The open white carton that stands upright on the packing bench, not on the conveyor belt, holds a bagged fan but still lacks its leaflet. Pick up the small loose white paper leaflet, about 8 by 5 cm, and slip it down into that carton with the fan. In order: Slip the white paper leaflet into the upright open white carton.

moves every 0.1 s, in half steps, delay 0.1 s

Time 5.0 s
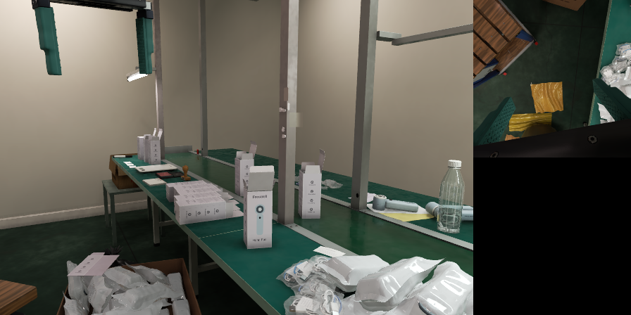C509 R457489363500600510572493569110e353384305

hold
R507506507502500496500
R523516518505500492496
R541530536507502487500
R558544549510502481492
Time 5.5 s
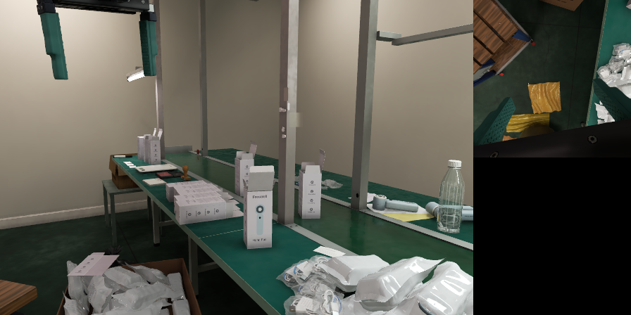C509 R460492366504599512572489569110e355385306

R571554560512504475500
R582562569515504471489
R590566574517504469500
R593568578517502467497
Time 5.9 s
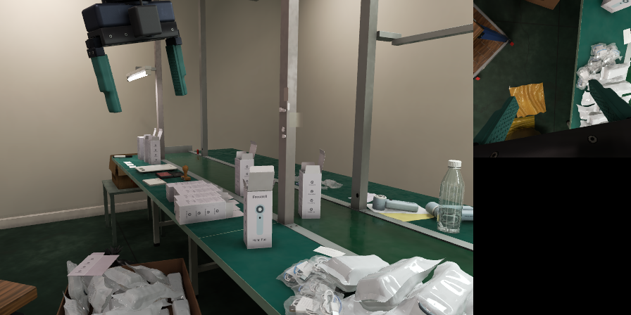C509 R473502377519596519570473566099e365385312

R593566578517502467500
R593566578517504467496
R594566576517504467500
R594566576517504469497
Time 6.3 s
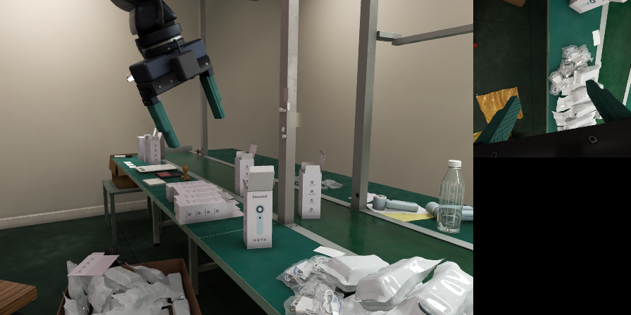C509 R491514392538588529564452561089e380389321

R592566576517502471500
R592568576514502475496
R592568576514500481500
R590570576511500485496
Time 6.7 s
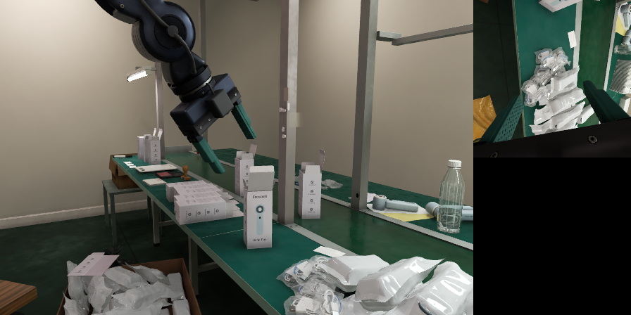C509 R504524403548580535558441556085e396395331

R590568574
R586570576504498496497
R586572574502496502500
R584574574501496508496
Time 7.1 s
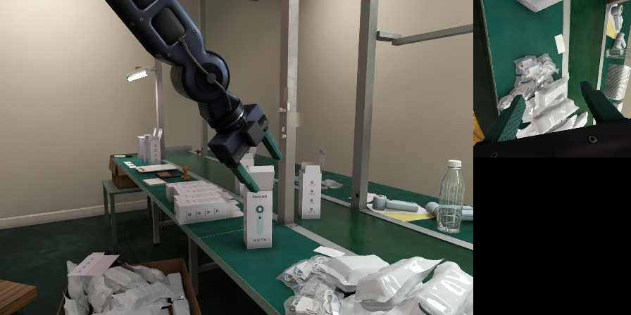C509 R519536416550578538556437555078e414406341

R584574574501494512500
R582574571499494514497
R582574569497494516500
R580574571496494518497
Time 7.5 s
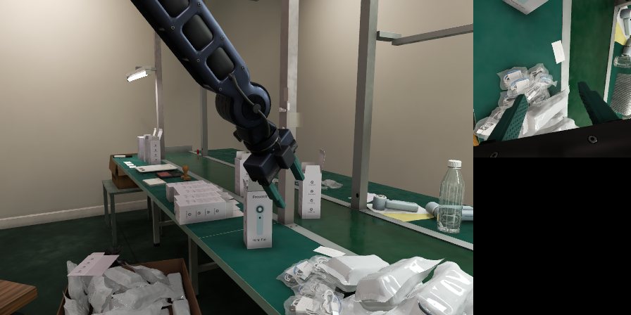C509 R534551430542582538559443558068e431420348

R580576569496494520500
R580578567496492522500
R579578565496492522500
R577580565496492524497
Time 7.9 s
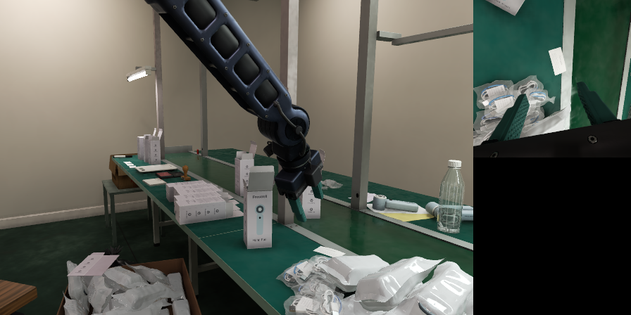C509 R546562440530588538563452561068e446439356

R571576560496492524500
R563572556496490524500
R554562545496492522500
R545552538496494520500
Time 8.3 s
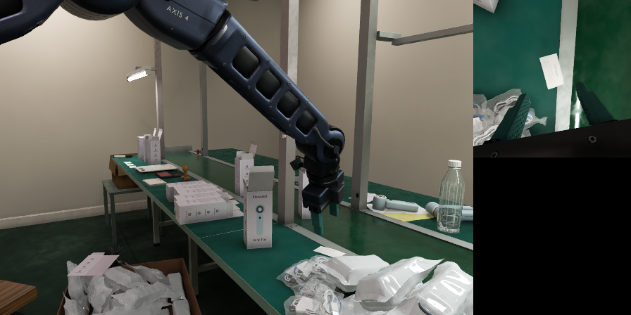C509 R558575450516592536566463566065e458463363

R534538527499496514500
R522528520499496510500
R513516511
R508510505
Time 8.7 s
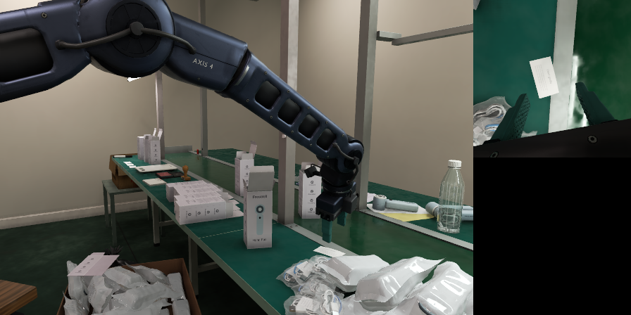C509 R562581454508593535567469568065e463477367

R504502502
R502500500500500500500
hold
hold
R502508498492500501485
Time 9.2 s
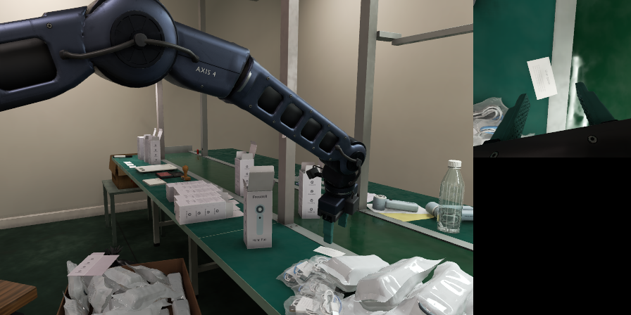C509 R563581454508593535567469568065e463478367

R504516496484502503500
R506526497476502504500
R506528497472504504500
R508530495470504503500
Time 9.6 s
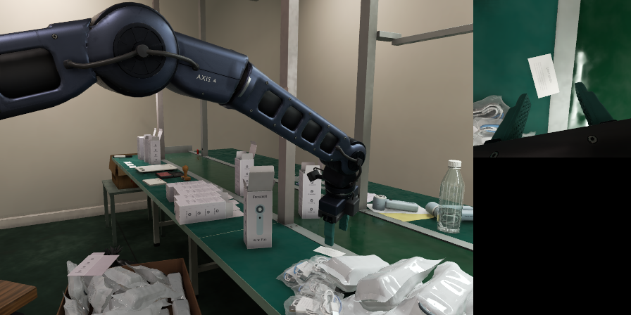C509 R564584453506597524568478570050e462485373

R509532493470504503500
R509532493470504503500
R507534495472502502500
R504534498480502502500
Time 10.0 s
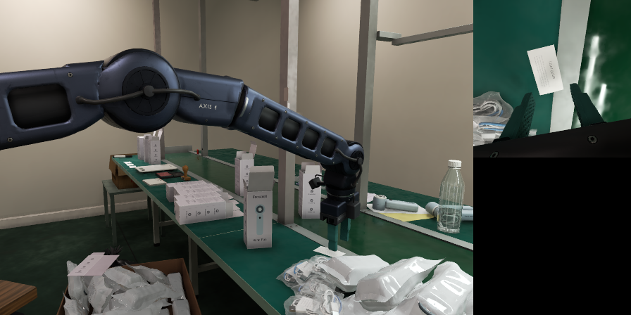C509 R565589452505600509570490571050e462501380

R502536498488502501500
R500530500
R500520498498500500500
hold
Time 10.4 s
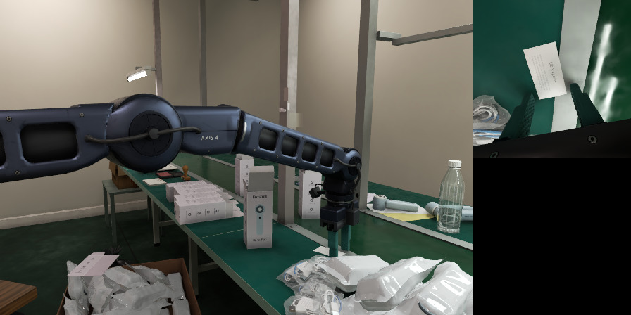C509 R565595452504600501570496571050e462511382

hold
R500504498500500500491
R500502498
hold
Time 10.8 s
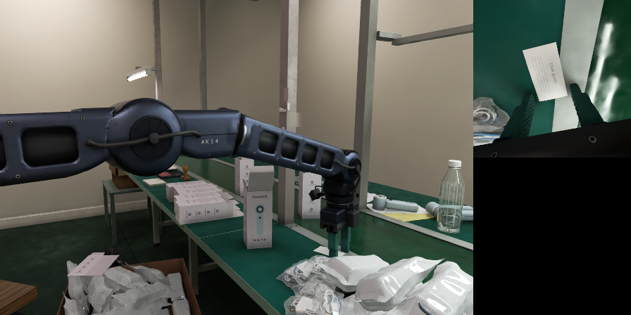C509 R565595452504600501570496571050e462512382

hold
R502502500
hold
hold
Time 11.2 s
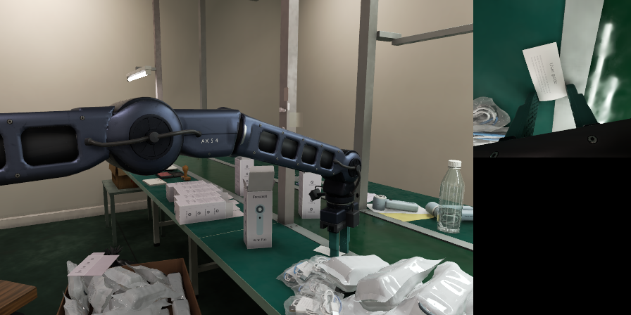C509 R566595452504600501570496571041e462512382

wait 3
R500496500
R500488500
R500472500500500500497
R500458500500500500496
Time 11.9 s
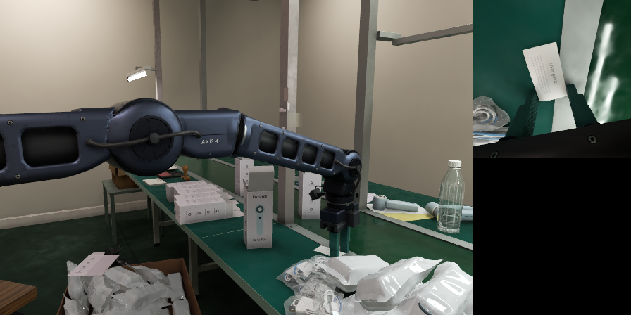C509 R566594452504600501570496571041e462511382

R500452500500500500509
R500454500
R500468500
hold
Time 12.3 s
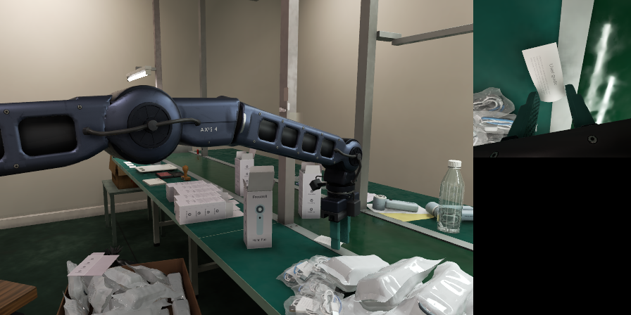C509 R566586452504600501570496571040e461506382

hold
hold
hold
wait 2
R498480502499496494500
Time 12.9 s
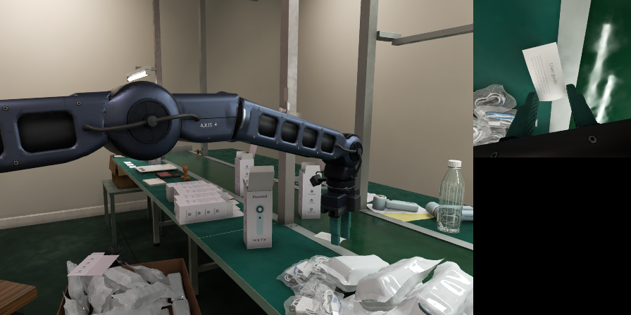C509 R566585452504600501570496571040e461506382

R497458506495490490500
R495426510493484483500
R497410512490480479500
R493390515490476473500
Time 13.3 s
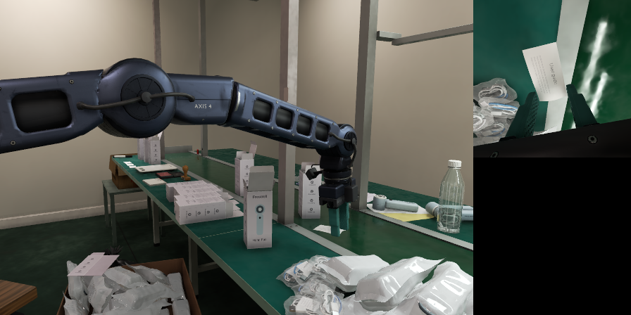C509 R565576453512599499564493576040e457493384

R492380519489474469500
R488376521487472469500
R482378526487472469500
R473388530487472469500
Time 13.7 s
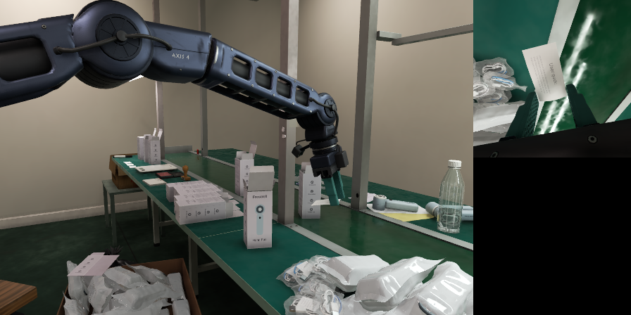C509 R563555457530595495549489586040e447472387

R465396535487470467500
R452412542487470467500
R441424549487470467500
R431438554487472469500
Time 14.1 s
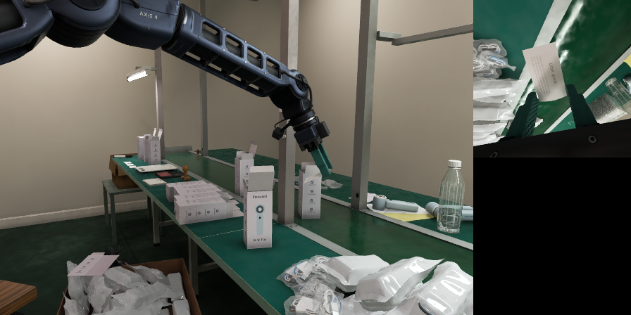C509 R556539464549587496531487594040e432455391

R421450559487472469500
R415462559487472469500
R411472554487474469500
R412482544489474471500
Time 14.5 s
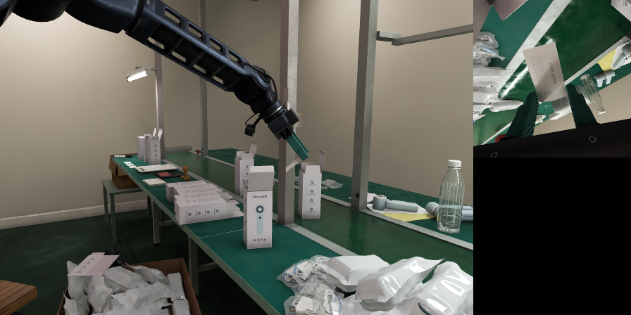C509 R542532473565576499513491599040e414445398

R415494535490476475500
R420506519490478477500
R427516506492482479500
R436522492492484481500
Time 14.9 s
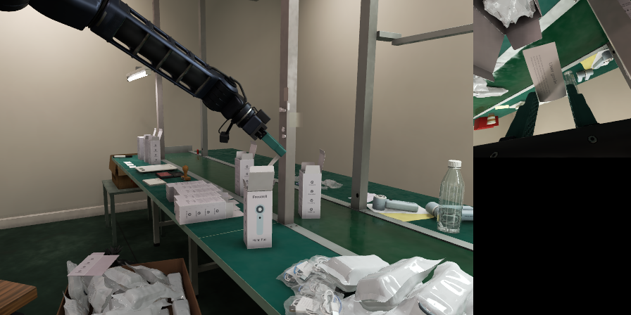C509 R528532478575566504498496600040e396440404

R447528483493488485500
R458526480495490490500
R468522481497494492500
R477516486499496494500e461504515
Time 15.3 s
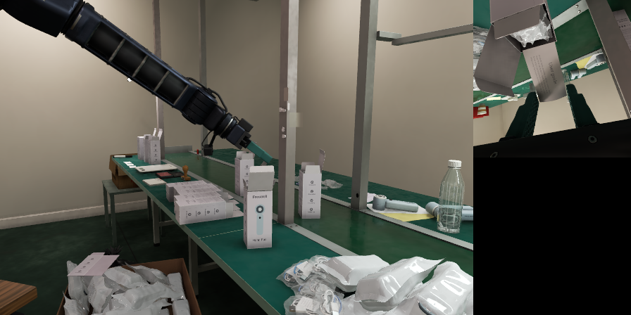C509 R520537475579560507491499600040e383440409

R483512490498496496500
hold
R494504497
hold
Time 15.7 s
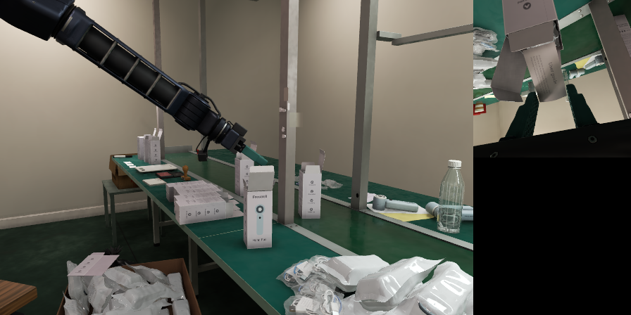C509 R518538473580559508490500599040e379441410

hold
hold
R498500500501500492500
R494500499502500482500
R488500499502500474500
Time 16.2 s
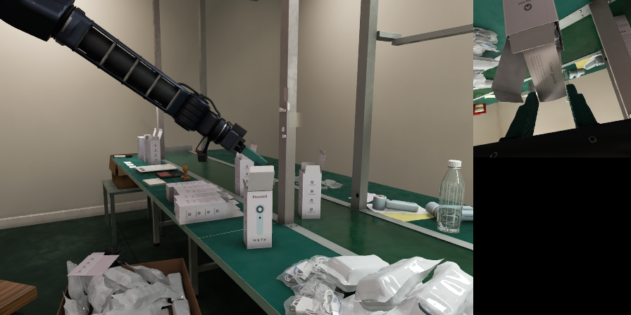C509 R518539473582556509490500599040e375444414

R486496499503500468500
R484494499503500466500
R482494502503500464500
R482494500503500464500
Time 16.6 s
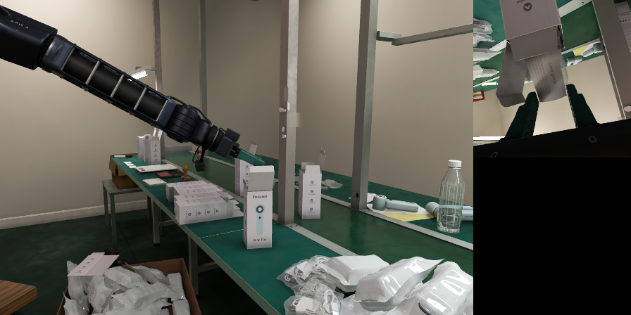C509 R516539473590542509490500599040e354465428

R482494502503500464500
R482496500503500466500
R482502500503500468500
R484510501502500474500
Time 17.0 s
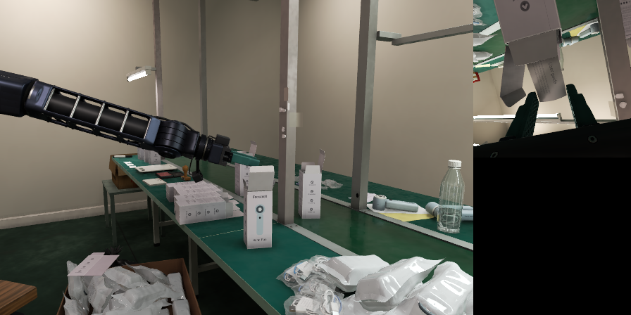C509 R513538473597522510489500599040e337497437

R488520499
R492528499501500492500
R494534497500500496500
R496534500
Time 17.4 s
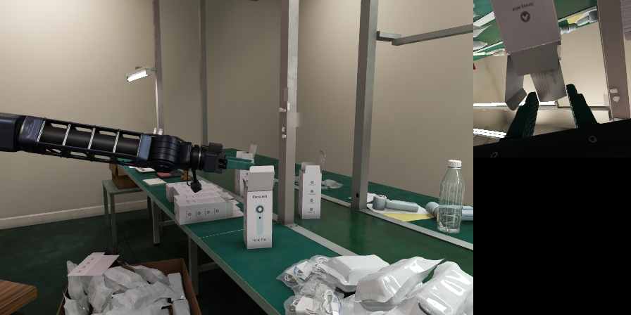C509 R511542473598514511489500599040e332514439

R496528500
R498518500
hold
hold
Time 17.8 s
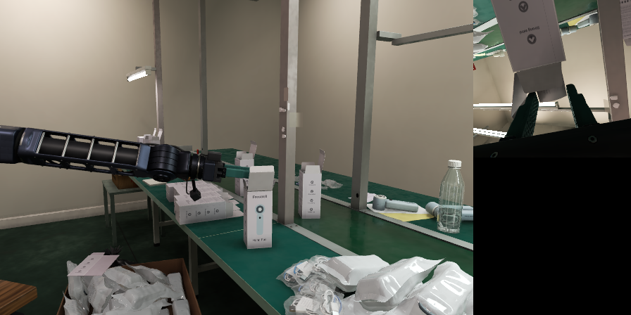C509 R510546473598514511489500599040e332518439

hold
R500500500500500500505
hold
hold
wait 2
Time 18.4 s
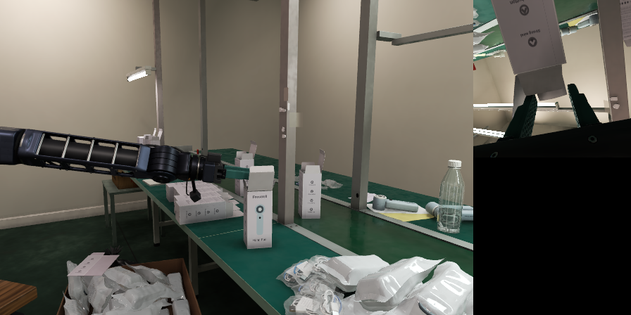C509 R510546473598514511489500599045e332518439

hold
R498498500
R494490501500500502500
R488480503500500504500
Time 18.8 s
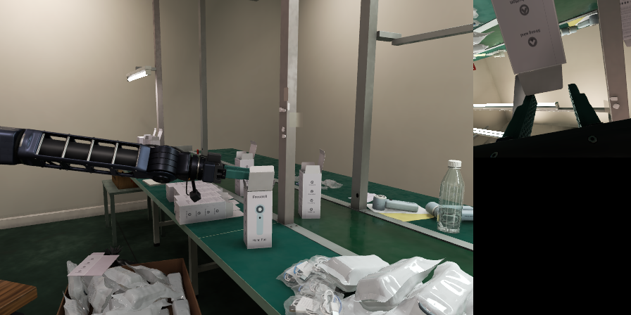C509 R510546473598514511489500599045e332517439

R480466504499500508500
R471458506499500512504
R463450507498500518500
R459448506498500522512
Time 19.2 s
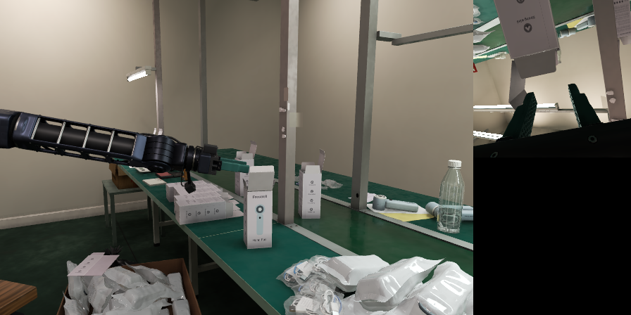C509 R506539474597520511489500599045e330500437

R457450506498500526500
R457456506498500528500e529300440
R459458506498500528511e542304429
R459462506497500530500e555312419
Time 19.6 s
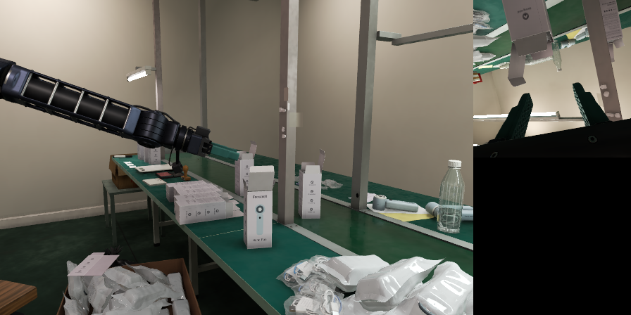C509 R499532475593535510489500599068e334467428

R463462507497500530508e568324412
R467468505498500526500e567354418
R473472506498500522504e560386429
R480480504499500516500
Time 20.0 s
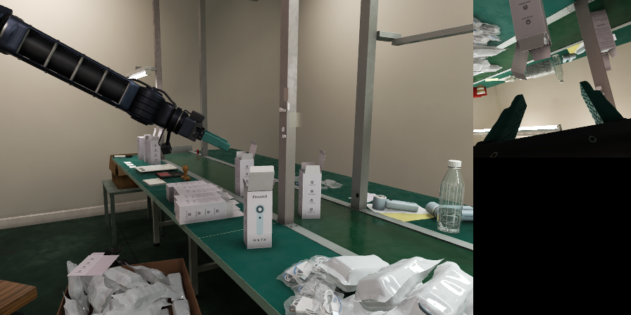C509 R493526476587548509489500599080e344442415

R486484503499500512500
hold
hold
hold
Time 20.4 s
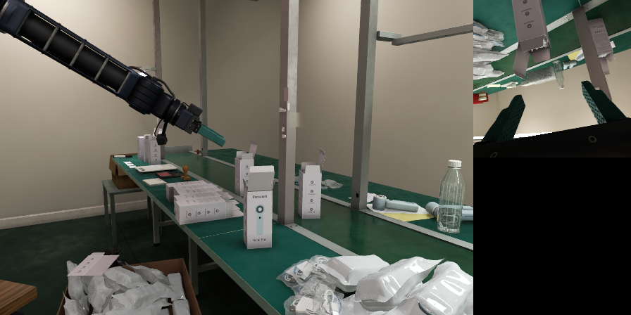C509 R491524476584553509489500599080e348435410

hold
hold
hold
hold
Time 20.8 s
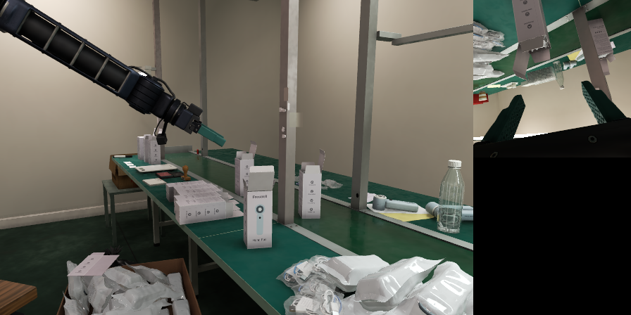C509 R491524476584553509489500599080e348435410

hold
hold
hold
hold
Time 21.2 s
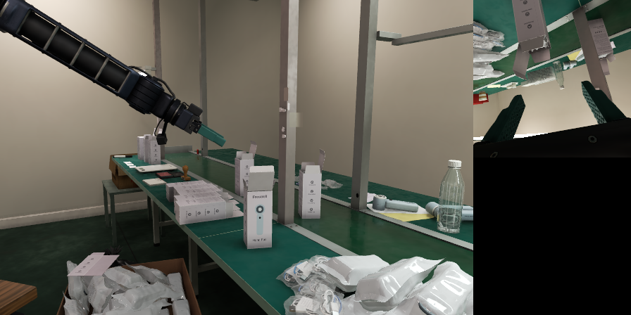C509 R491524476584553509489500599080e348435410

done
